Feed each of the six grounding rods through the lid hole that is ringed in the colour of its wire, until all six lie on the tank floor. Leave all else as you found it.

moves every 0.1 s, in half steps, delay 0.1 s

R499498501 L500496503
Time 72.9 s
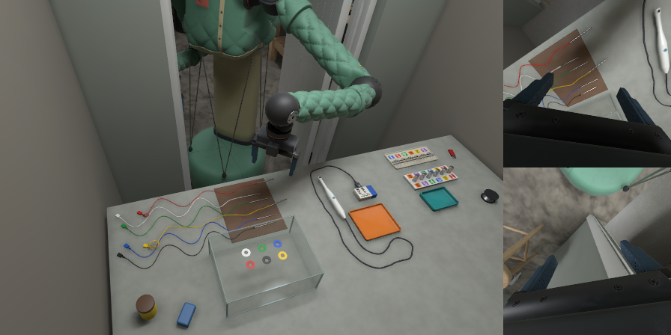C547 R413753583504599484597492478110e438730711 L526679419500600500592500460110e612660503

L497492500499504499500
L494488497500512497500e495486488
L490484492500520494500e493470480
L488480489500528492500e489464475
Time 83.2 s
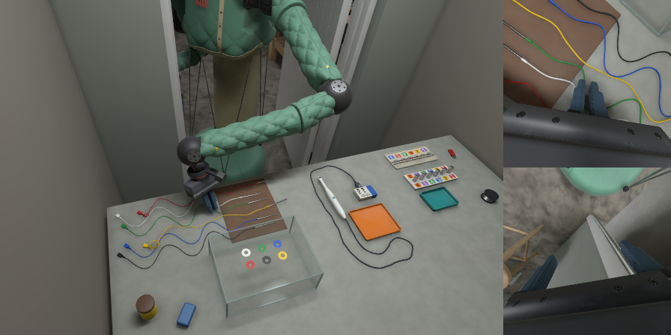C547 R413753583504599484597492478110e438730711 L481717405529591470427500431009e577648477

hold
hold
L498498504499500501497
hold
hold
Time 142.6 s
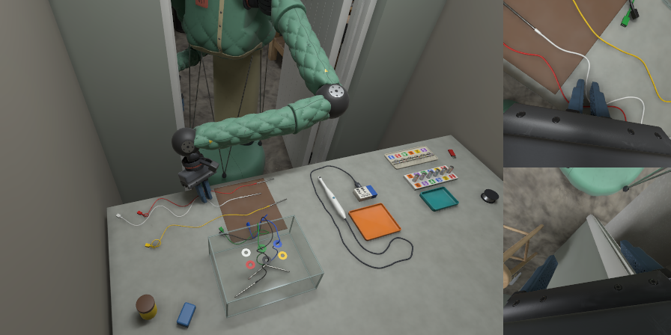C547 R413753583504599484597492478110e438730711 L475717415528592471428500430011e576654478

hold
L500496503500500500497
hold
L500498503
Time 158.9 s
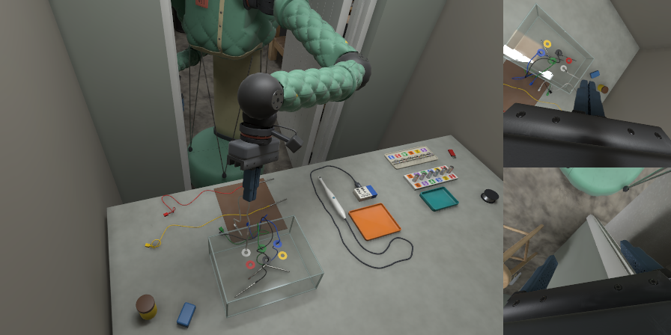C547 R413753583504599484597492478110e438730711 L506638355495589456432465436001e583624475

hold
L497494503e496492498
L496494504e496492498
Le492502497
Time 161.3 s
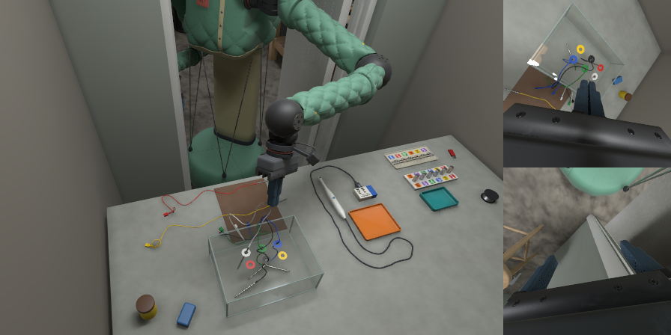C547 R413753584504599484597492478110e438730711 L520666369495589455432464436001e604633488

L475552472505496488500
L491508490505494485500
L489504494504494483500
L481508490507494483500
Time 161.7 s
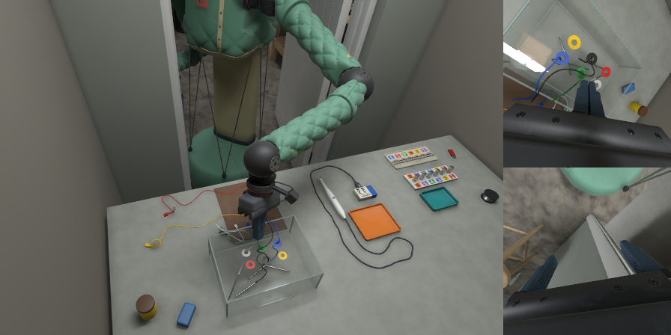C547 R413753583504599484597492478110e438730711 L514685360504591459431472433001e592639481

L485514486507494483500
L485518486507494483500
L488516489505494482500
L489512491505494482500
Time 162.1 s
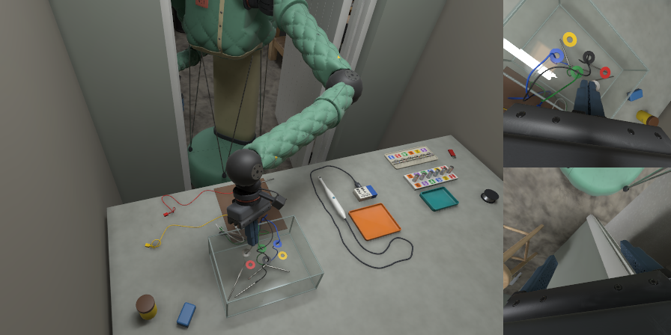C547 R413753583504599484597492478110e438730711 L510688358516592464432484429001e581640476

L489510491505494485500
L488506492505494485500
L489498494505494485500
L490496495503496489500
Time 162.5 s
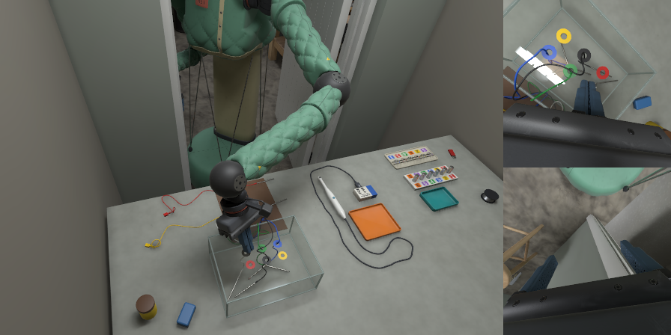C547 R413753583504599484597492478110e438730711 L508691355529591469434496425001e570639472

L497496500
hold
hold
L500496503
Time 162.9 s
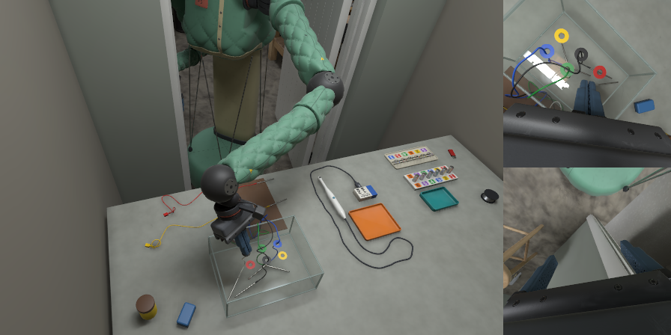C547 R413753583504599484597492478110e438730711 L507691354534590471435500424001e566639470

hold
L497496503
hold
hold
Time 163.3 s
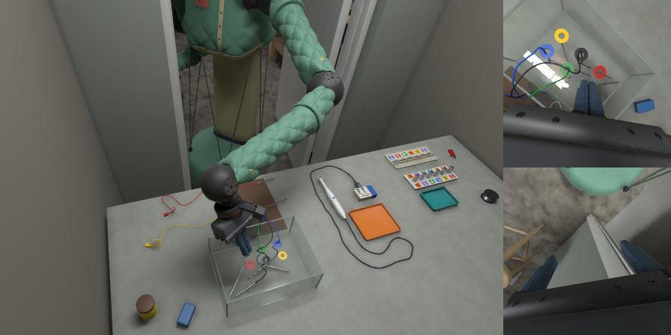C547 R413753583504599484597492478110e438730711 L507691354534590471435500424001e566639470

hold
hold
hold
hold
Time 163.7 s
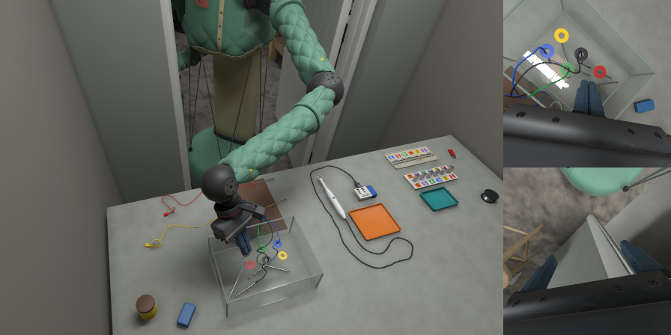C547 R413753583504599484597492478110e438730711 L507691354534590471435500424001e566639470

hold
hold
hold
hold
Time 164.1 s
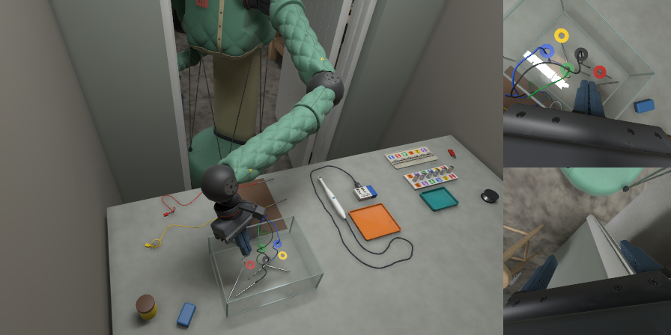C547 R413753583504599484597492478110e438730711 L507691354534590471435500424001e566639470

hold
hold
hold
hold
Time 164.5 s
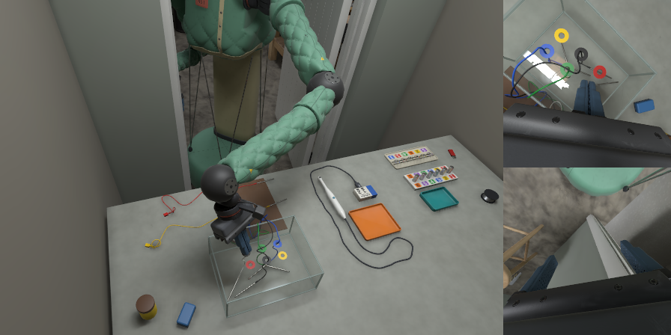C547 R413753583504599484597492478110e438730711 L507691354534590471435500424001e566639470

hold
hold
hold
hold
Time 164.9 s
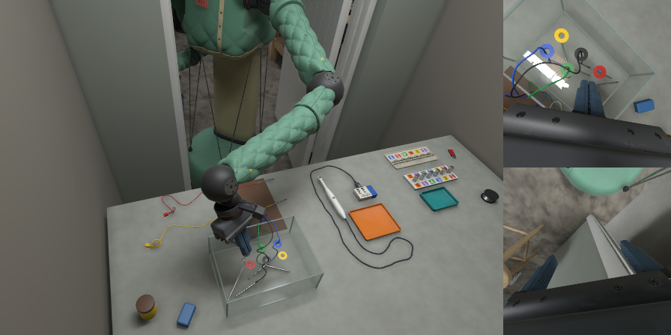C547 R413753583504599484597492478110e438730711 L507691354534590471435500424001e566639470

hold
hold
L500496503500500500507
hold
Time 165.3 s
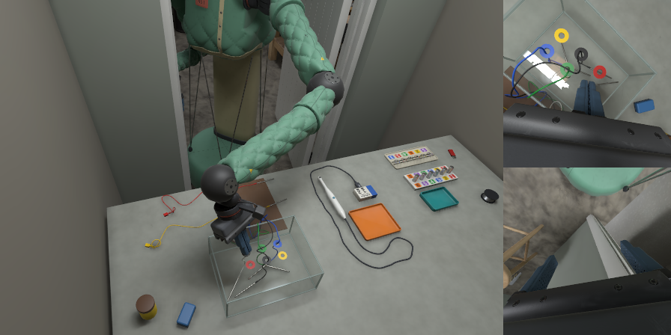C547 R413753583504599484597492478110e438730711 L507691354534590471435500424001e566639470

hold
hold
L497488506500500500505
L489468512
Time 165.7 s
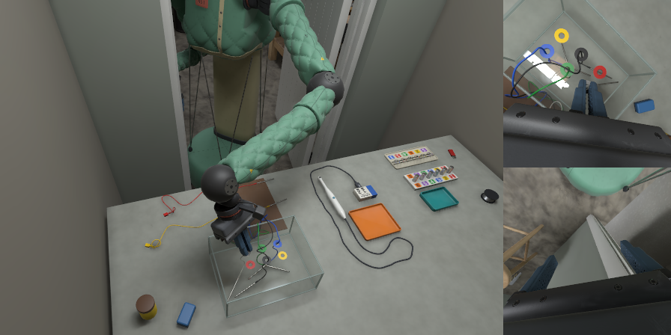C547 R413753583504599484597492478110e438730711 L507692354534590471435500424006e566639470

L480448526500502500500
L471436548501504501500
L469440573501504501500e529482506
L472464595501506501500
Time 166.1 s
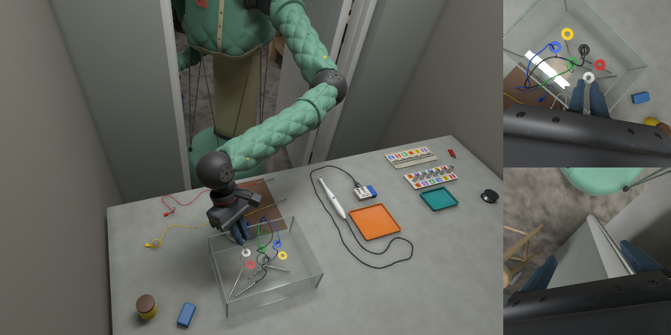C547 R413753583504599484597492478110e438730711 L504683359533590471434500425011e569636471

L477486606501506501500
L478500614503504503500
L477506612504504502500
L476520611503504500500
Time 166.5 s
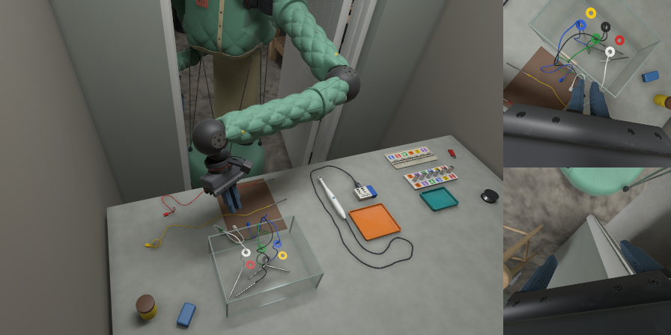C547 R413753583504599484597492478110e438730711 L498678381530590470431499428011e580636475

L479534605503504500500
L481548601504504502500
L483550585504504502500e518522514
L485546567
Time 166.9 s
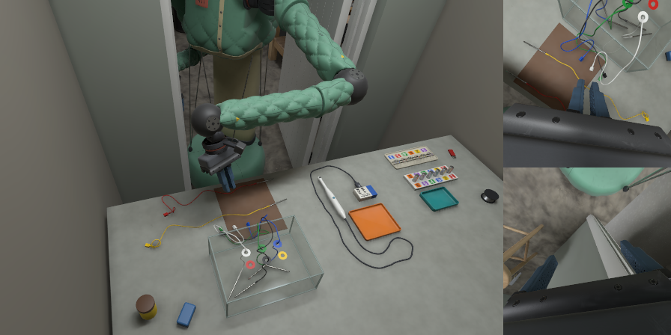C547 R413753583504599484597492478110e438730711 L494685403529591470429500430011e588641480

L491528543501502501500
L495514521
L498500507
hold
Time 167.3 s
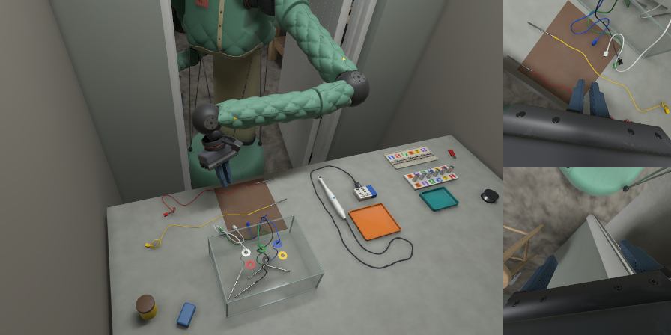C547 R413753583504599484597492478110e438730711 L492693412527592471427500431011e590643482

hold
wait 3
L501498501
hold
hold
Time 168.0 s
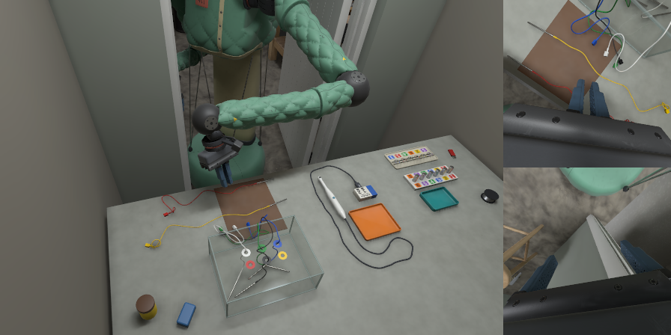C547 R413753583504599484597492478110e438730711 L492693412527592471427500431011e590643482

hold
L499502499500494500500
L500512494499484499500
L503524489499474499500
L504530486500468500500
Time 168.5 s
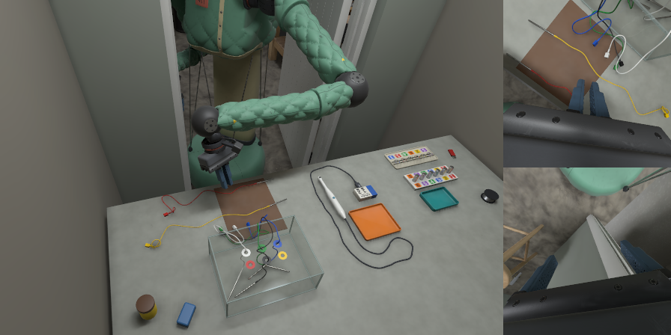C547 R413753583504599484597492478110e438730711 L492694411529592472431500427011e589644481

L504534483500464500500
L505532482499464499500
L504534483499464499500
L504534483500464500500
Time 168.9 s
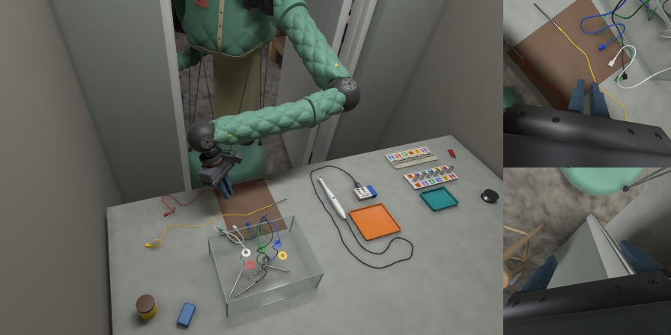C547 R413753583504599484597492478110e438730711 L493702407536591481452500412011e583649480

L504532483500464500500
L505530482499466499500
L502524487499474499500
L502520493499482499500
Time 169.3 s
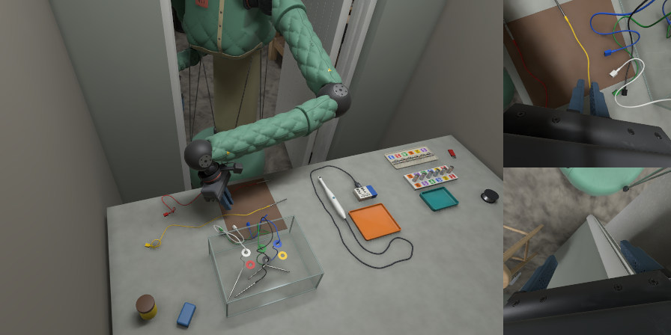C547 R413753583504599484597492478110e438730711 L494711402540591492479500402011e576655478

L503516497
L503516497
L503516497
L503514500e493504498
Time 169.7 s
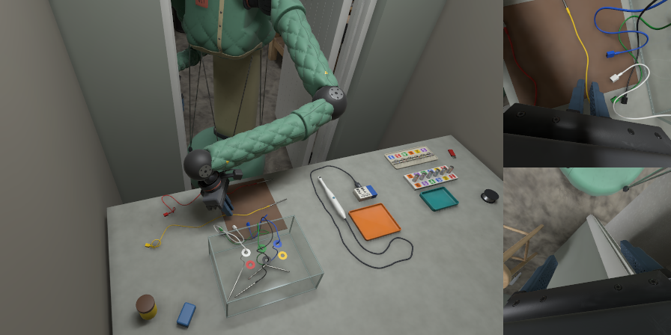C547 R413753583504599484597492478110e438730711 L495715401541591494485500401011e575656478

L500508503e496500498
hold
hold
L500500503500500500497
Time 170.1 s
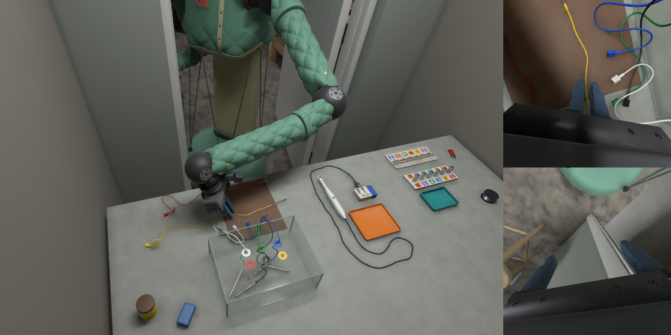C547 R413753583504599484597492478110e438730711 L495717401541591494485500401011e575656478

hold
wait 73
L499498501
hold
hold
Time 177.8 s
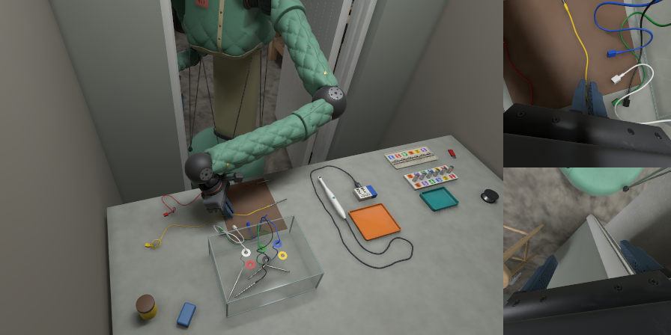C547 R413753583504599484597492478110e438730711 L495717401541591494485500401006e574656478

L500496503500500500497
hold
hold
hold
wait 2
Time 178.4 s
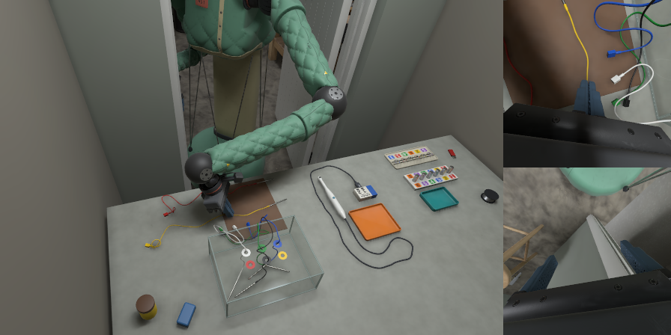C547 R413753583504599484597492478110e438730711 L495717401541591494485500401001e575656478

L498492504
L498486504
L503474506
L508462509499500501500
L514450512499506501500
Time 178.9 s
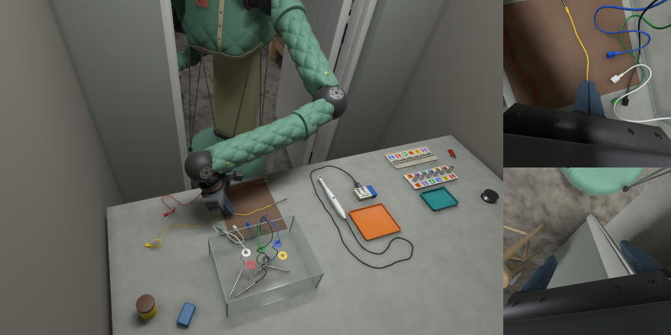C547 R413753583504599484597492478110e438730711 L496713402541591494485500401001e577654479

L519440512499512501500
L525426513497516503500
L530418516496520504500
L536410516496522504500
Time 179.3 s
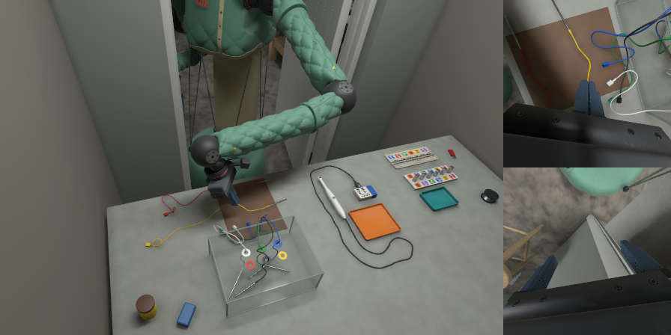C547 R413753583504599484597492478110e438730711 L501700404538592488475497403001e586648481

L543404515497524503500
L543404512497522503500e557450519
L542400511496522504500
L536400508496522504500
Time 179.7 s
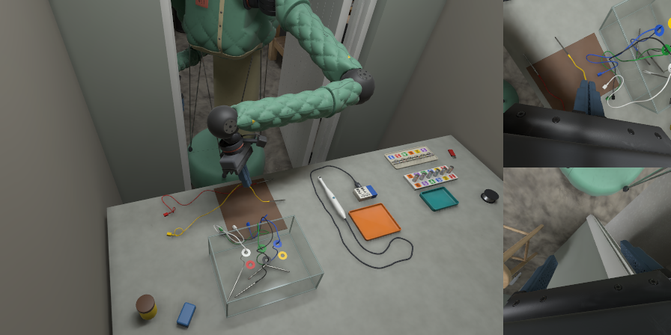C547 R413753583504599484597492478110e438730711 L509683406534592480461494408001e596640484

L531400502497522503500
L526396496497522503500
L520398493496524504500
L517398480496524504500
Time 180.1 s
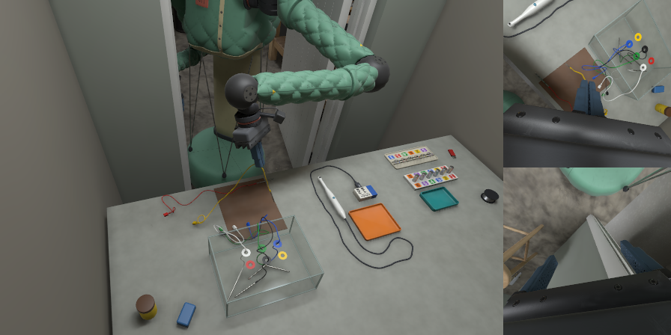C547 R413753583504599484597492478110e438730711 L516662407527592472446490416001e605632488

L513406470496522504500
L512420457494522503500
L514432444494522503500
L515444433496522504500e488480489
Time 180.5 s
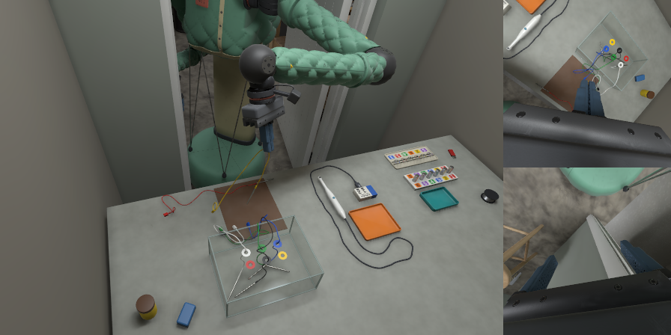C547 R413753583504599484597492478110e438730711 L519643400519592465433486427001e608625489

L517456423496522504500e489480491
L520470415494524503500e484488488
L520482409494524503500
L519492408494522503500
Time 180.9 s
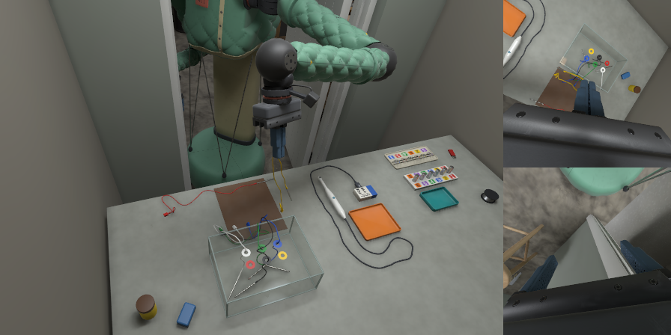C547 R413753583504599484597492478110e438730711 L523634383510591460422482440001e605621487

L519498413494520503500
L517500426494518503500
L515498438494512503500
L511498452
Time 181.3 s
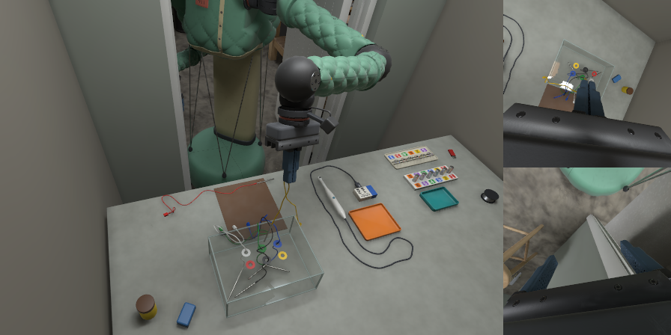C547 R413753583504599484597492478110e438730711 L528633364502590457414479453001e600621483

L508498464499502501500
L503498479
L503498489
L500496497
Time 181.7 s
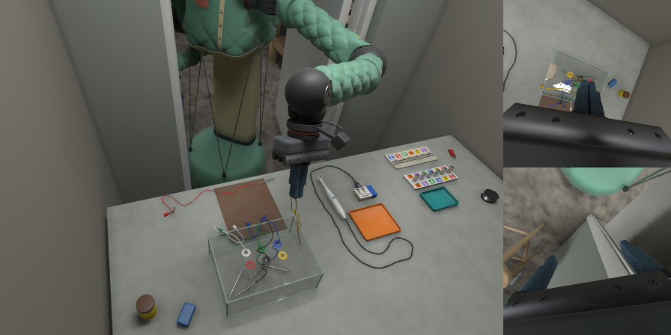C547 R413753583504599484597492478110e438730711 L530634355499590456413478456001e596621481

L499496501
hold
hold
hold
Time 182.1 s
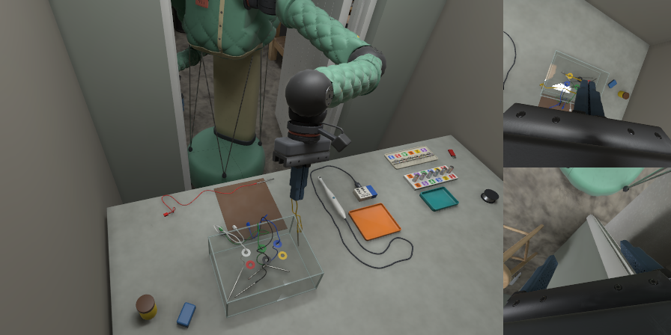C547 R413753583504599484597492478110e438730711 L530634354500590456413478456001e595621480

hold
hold
hold
hold
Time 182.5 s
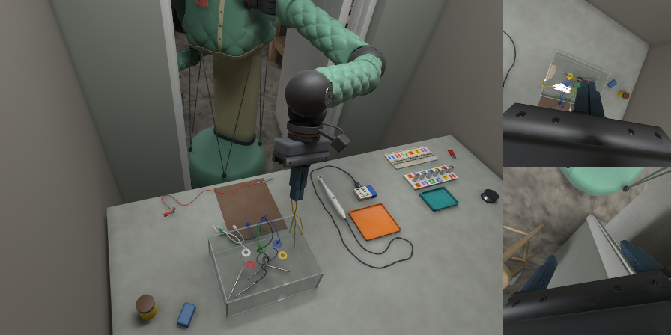C547 R413753583504599484597492478110e438730711 L530634354500590456413478456001e595621480

hold
hold
hold
hold
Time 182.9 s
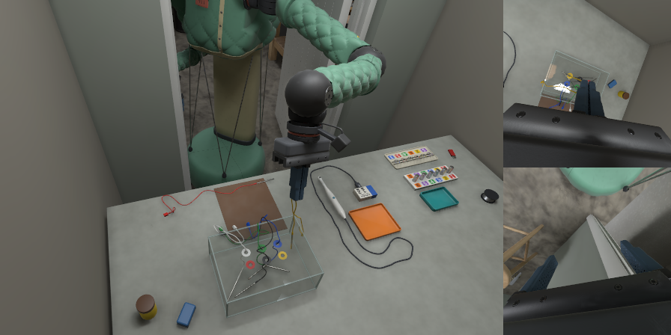C547 R413753583504599484597492478110e438730711 L530634354500590456413478456001e595621480

hold
hold
hold
hold
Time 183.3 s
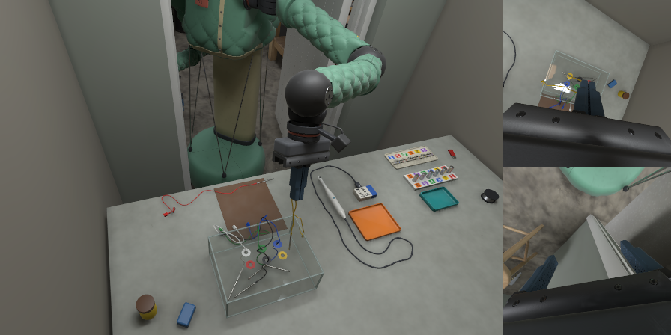C547 R413753583504599484597492478110e438730711 L530634354500590456413478456001e595621480

hold
hold
hold
hold
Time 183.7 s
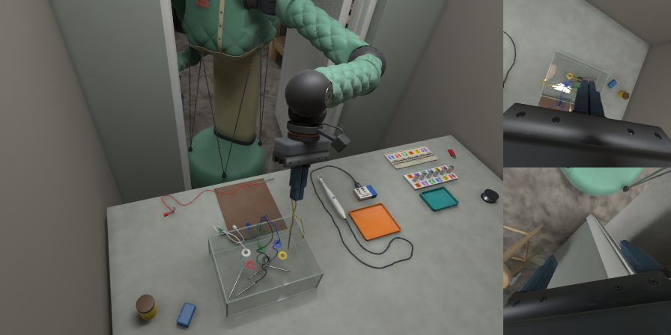C547 R413753583504599484597492478110e438730711 L530634354500590456413478456001e595621480

hold
hold
hold
L490498504
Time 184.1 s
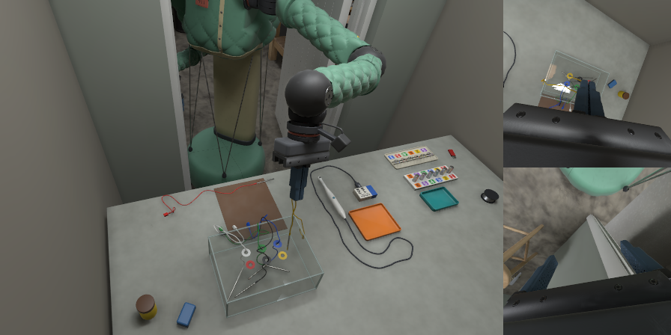C547 R413753583504599484597492478110e438730711 L530634354500590456413478456001e595621480

L483500505
L483502505
L493502504
L498502504
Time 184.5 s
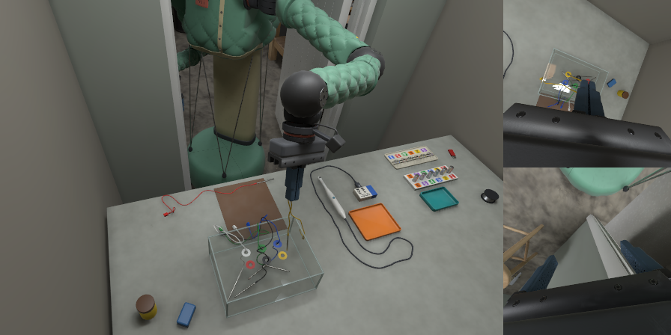C547 R413753583504599484597492478110e438730711 L528635354500590456413478456001e594622480

L500502503
L500502503
L503502503
L506502503
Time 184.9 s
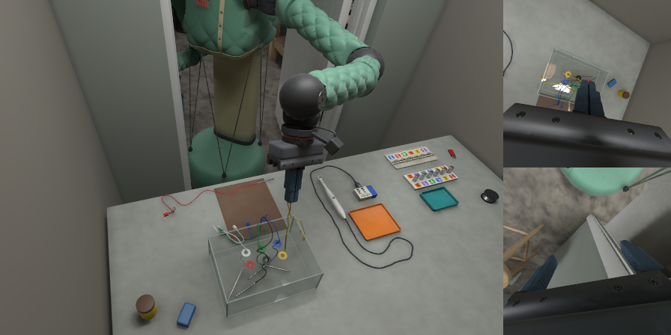C547 R413753583504599484597492478110e438730711 L528636354500590456413478456001e594622480

L508500503
hold
hold
hold
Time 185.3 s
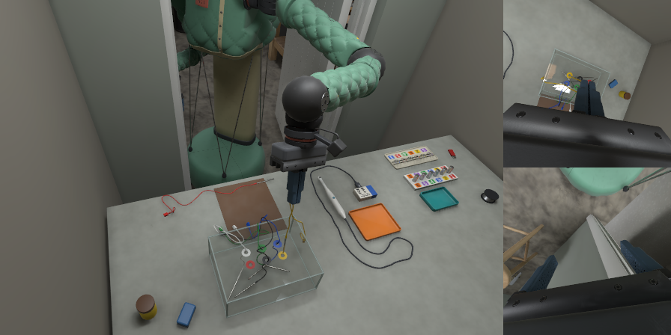C547 R413753583504599484597492478110e438730711 L529637354500590455413478456001e595623481

hold
hold
hold
L501500501
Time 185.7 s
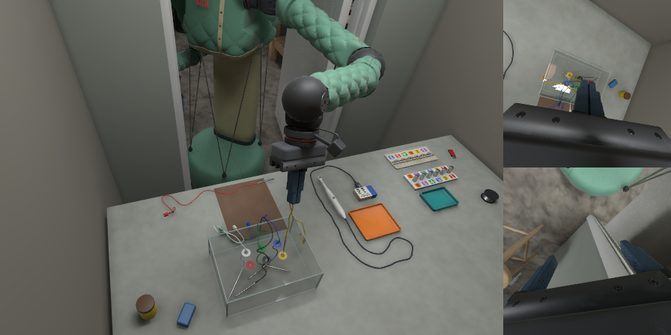C547 R413753583504599484597492478110e438730711 L529637354500590456413478456001e595623481

L506504500
L504506502
L500510503
L496516504
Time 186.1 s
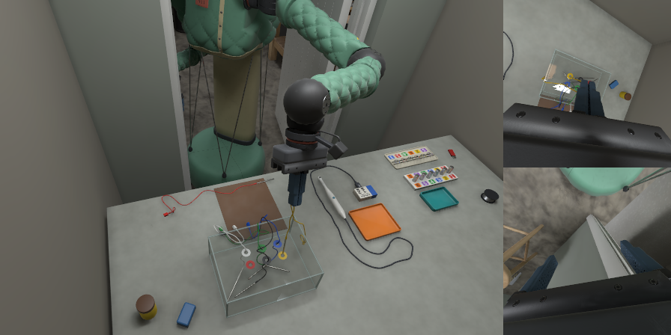C547 R413753583504599484597492478110e438730711 L530639354500590455413478456001e596623481

L497522506
L497530506
L503536506
L523530517e523506514
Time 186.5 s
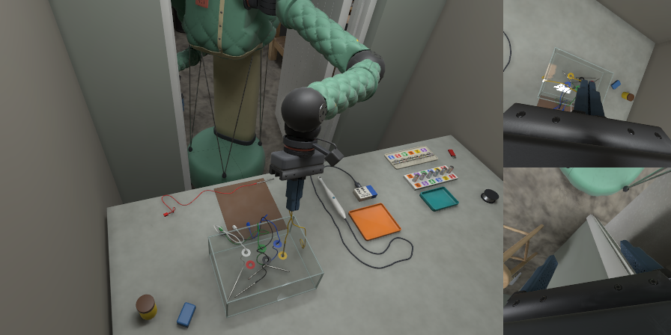C547 R413753583504599484597492478110e438730711 L530644354500590455413478456001e596625481

L548518532e545500526
L562514551e563504540
L562526566
L555542564
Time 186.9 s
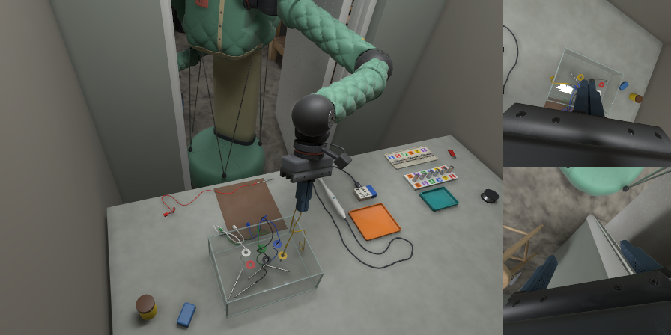C547 R414753583504599484597492478110e438730711 L540652362500589455413478456001e611627491

L536564546
L488620492
L445660445501500499500
L443624446502498496500
